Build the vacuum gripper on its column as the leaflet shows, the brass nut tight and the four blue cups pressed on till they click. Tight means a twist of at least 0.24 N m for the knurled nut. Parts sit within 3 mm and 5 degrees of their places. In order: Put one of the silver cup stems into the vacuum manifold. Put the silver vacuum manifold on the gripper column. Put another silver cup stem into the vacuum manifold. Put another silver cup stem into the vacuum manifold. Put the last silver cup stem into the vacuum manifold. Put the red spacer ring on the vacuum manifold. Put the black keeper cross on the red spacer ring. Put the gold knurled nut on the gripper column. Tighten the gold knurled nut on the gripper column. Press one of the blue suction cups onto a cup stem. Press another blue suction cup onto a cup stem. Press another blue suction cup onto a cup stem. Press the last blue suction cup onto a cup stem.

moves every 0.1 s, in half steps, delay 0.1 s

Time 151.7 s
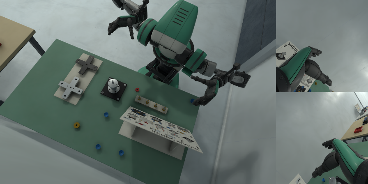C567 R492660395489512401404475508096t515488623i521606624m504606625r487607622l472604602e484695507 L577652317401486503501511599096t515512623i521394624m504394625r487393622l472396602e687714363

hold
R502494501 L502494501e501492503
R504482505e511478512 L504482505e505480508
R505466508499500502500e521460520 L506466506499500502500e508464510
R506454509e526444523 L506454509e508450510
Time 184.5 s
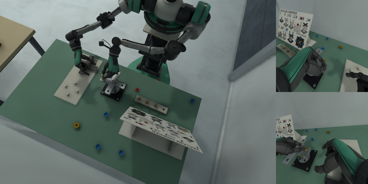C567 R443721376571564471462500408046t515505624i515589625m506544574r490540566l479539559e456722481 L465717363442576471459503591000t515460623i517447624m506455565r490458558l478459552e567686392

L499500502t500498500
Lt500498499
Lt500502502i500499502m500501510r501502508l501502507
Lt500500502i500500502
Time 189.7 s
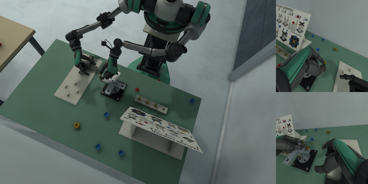C567 R443721376571564471462500408046t515505624i515589625m506544574r490540566l479539559e456722481 L461713361431567472463500593001t515467625i516444626m507456571r490460563l479461557e569687390

Lm500500497r500500497
hold
Li502509497m500500497r500499497l500500498
hold
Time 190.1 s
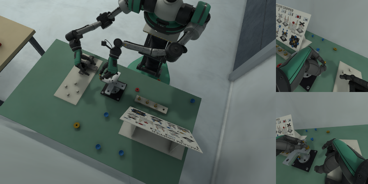C567 R443721376571564471462500408046t515505624i515589625m506544574r490540566l479539559e456722481 L461713361431567472463500593001t515466625i516444626m507456568r490460560l479460554e569687390

hold
L506494501m500499498r499499499l500499499
L511488502
L517488503
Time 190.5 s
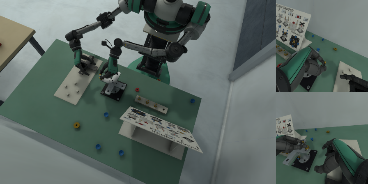C567 R443721376571564471462500408046t515505624i515589625m506544574r490540566l479539559e456722481 L462712362431567472463500593002t515466625i517444626m507455565r490459558l478459553e570687389

L518494504
hold
L504500500
hold
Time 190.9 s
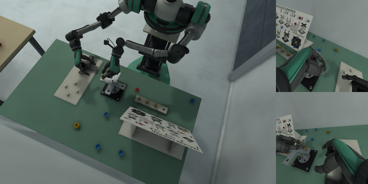C567 R443721376571564471462500408046t515505624i515589625m506544574r490540566l479539559e456722481 L465712362431567472463500593002t515466625i517444626m507455565r490458558l478459553e572687388

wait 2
L501500503
L500504504
L500506504
L499508502
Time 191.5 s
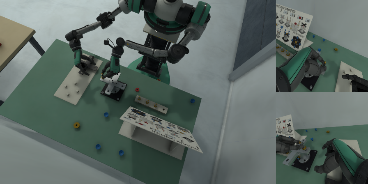C567 R443721376571564471462500408046t515505624i515589625m506544574r490540566l479539559e456722481 L465713363431567472463500593002t515466625i517444626m507455565r490458558l478459553e572688388

L500508500e500498500
L502510501e501498498
L502508501
L500510500
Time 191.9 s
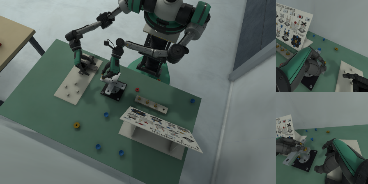C567 R443721376571564471462500408046t515505624i515589625m506544574r490540566l479539559e456722481 L465715363431567472463500593002t515466625i517444626m507455565r490458558l478459553e572688388

L500506500
Lt502492497r500499499
hold
hold
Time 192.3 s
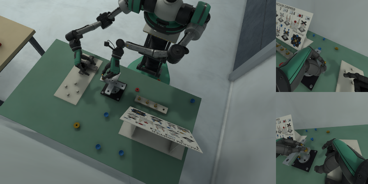C567 R443721376571564471462500408046t515505624i515589625m506544574r490540566l479539559e456722481 L465716363431567472463500593001t515466624i517444626m507455565r490458558l478459552e572688388

hold
L500502500t501496499i500504499
Lt500500501i500500501
Lt500501500i500499500
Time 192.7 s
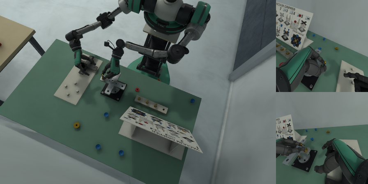C567 R443721376571564471462500408046t515505624i515589625m506544574r490540566l479539559e456722481 L465716363431567472463500593002t516466624i516443626m507455565r490458557l478459552e572688388

Lt499502500i500499499
Lt500502499i500498499
Lt500503500i500497500
Lt500508500i499490500m500500502r500500502l500501502
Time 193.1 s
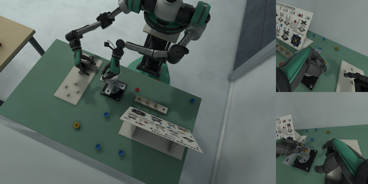C567 R443721376571564471462500408046t515505624i515589625m506544574r490540566l479539559e456722481 L465716363431567472463500593005t515468624i517441626m507455565r490458557l478459552e572688388

Lt500505500i499492499m500499504l501502503
Lt500502500m500501506r500502506l501501505
L502498501m500500504
Li499500500r500501504l500500503
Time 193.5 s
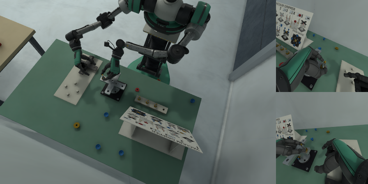C567 R443721376571564471462500408046t515505624i515589625m506544574r490540566l479539559e456722481 L465716363431567472463500593014t515474624i516433625m507455570r490459562l479461557e572688388

Lm500500502r500500502
Lr500500502l500500502
hold
L505486503m499500502
L515464507500498500500
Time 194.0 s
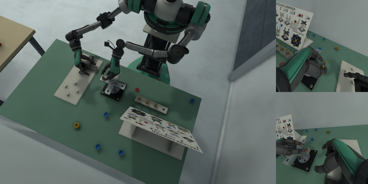C567 R443721376571564471462500408046t515505624i515589625m506544574r490540566l479539559e456722481 L465715363431567472463500593014t515473624i515433625m506456573r490460566l478461560e573688388

L536452503500496500500m500501501
L564458495500494500500m500501501e548484469
L589476485500494500500t500502500i500499500e570492459
L603498475500494500500e588504458
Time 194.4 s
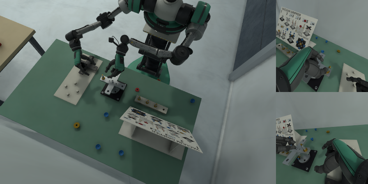C567 R443721376571564471462500408046t515505624i515589625m506544574r490540566l479539559e456722481 L477707362432567470460500591014t515473624i515433625m506457574r490460566l478461560e582685382

L607520468500494500500e597516462
L607528465e602518469
L605532464501496498500e604518478
L605532464501494498500e604514485
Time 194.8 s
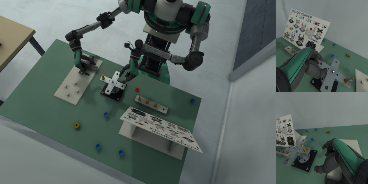C567 R443721376571564471462500408046t515505624i515589625m506544574r490540566l479539559e456722481 L499712355433567468457500590016t515475624i515432625m506457574r490460566l478461560e602689375

L607534465500494500500e606512493
L607534465500494500500e606512500
L605532464e605508509
L605534464501496498500e605504516
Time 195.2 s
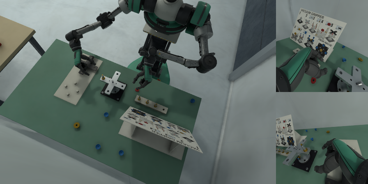C567 R443721376571564471462500408046t515505624i515589625m506544574r490540566l479539559e456722481 L521719348434567465453500588016t515475624i515432625m506457574r490460566l478461560e624691375

L605532464500494500500e603500524
L604532466500494500500e601498530
L604532466500496500500e597494537
L603534463500496500500e594492542
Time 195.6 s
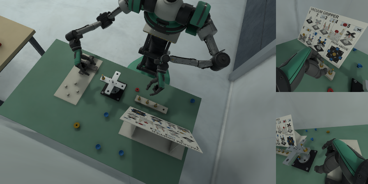C567 R443721376571564471462500408046t515505624i515589625m506544574r490540566l479539559e456722481 L542725340435566463450500587016t515475624i515432625m506457574r490460566l478461560e646691381

L592536463500496500500e578492542
L573536463500494500500
L540532466500494500500
L503530473
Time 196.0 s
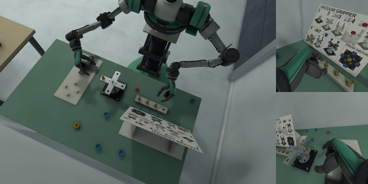C567 R443721376571564471462500408046t515505624i515589625m506544574r490540566l479539559e456722481 L558733333436566461447500585016t515475624i515432625m506457574r490460566l478461560e657690388

L482522484500498500500
L485510493
L497500498
hold
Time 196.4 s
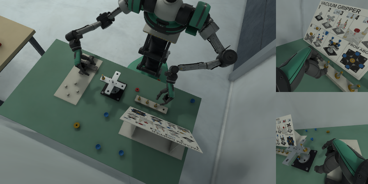C567 R443721376571564471462500408046t515505624i515589625m506544574r490540566l479539559e456722481 L555736330437566460447499585016t515475624i515432625m506457574r490460566l478461560e654692386

hold
hold
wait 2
L494506494
L488512485
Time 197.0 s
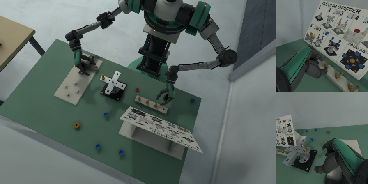C567 R443721376571564471462500408046t515505624i515589625m506544574r490540566l479539559e456722481 L555736330437566460446500584016t515475624i515432625m506457574r490460566l478461560e654692386

L485514483
L485512486t500497500i500502500
L487510490t500495500i500505500
L489506495t500495500
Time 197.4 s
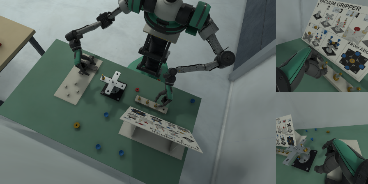C567 R443721376571564471462500408046t515505624i515589625m506544574r490540566l479539559e456722481 L552739327437566460447500585014t515474624i515433625m506457574r490460566l478461560e650694385

Lt499495500i500505500
L498500499t499496500i500505500
L500500500t500496500i501505500
Lt500496500i500505500
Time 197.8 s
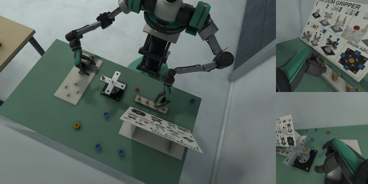C567 R443721376571564471462500408046t515505624i515589625m506544574r490540566l479539559e456722481 L551739326437566460446500584005t515468624i515439626m506457574r490460566l478461560e650694384

Lt500496500i500505500
Lt500495500i500501500
Lt501496499i501504499m500500499
Lt501493498i502508497m500500497r500500497l500500497
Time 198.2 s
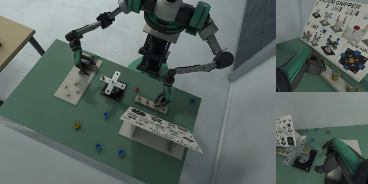C567 R443721376571564471462500408046t515505624i515589625m506544574r490540566l479539559e456722481 L551739327437566460447500584001t515465625i516441626m506457574r490460566l478461560e650694384

Ll501500497
Lt500492498i501510497m500500497r500500497
L500496500m500500497r500500497l501499498
L500482500m500500497l500500498
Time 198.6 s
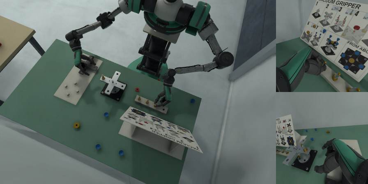C567 R443721376571564471462500408046t515505624i515589625m506544574r490540566l479539559e456722481 L551739327437566460446500584000t515465625i516443626m506456571r490460562l479461557e650694384

L500466500501502498500t501492497m500500497r500500497l500500498
L492448502498504499500m500500497r500499497l500500498e500478496
L479440503500506500500e494474491
L450440511500508500500m500500497l500499498e474480481
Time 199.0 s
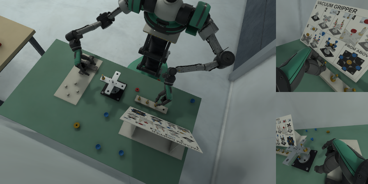C567 R443721376571564471462500408046t515505624i515589625m506544574r490540566l479539559e456722481 L550731327436566461448500585000t514465624i516443626m506456567r490459559l478460554e650690383

L426444517500510500500
L406454522500508500500t502491498i501508498m500499498r500499499
L402458521500506500500
L398466524500506500500e411492473
